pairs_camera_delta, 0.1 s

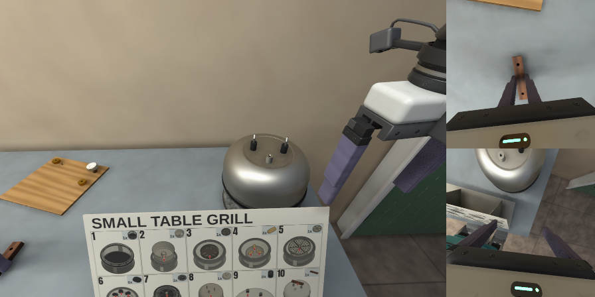R 230 63 300, 0 77 63, 99 -10 12, 128. L -576 300 480, 0 77 63, 100 -2 3, 23. Base. Camera 551, 0 -77 -63

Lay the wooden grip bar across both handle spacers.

L: position x=+1 y=-8 z=-6 grip=-13 | base forward=+0 left=+0 turn_left=+0.0
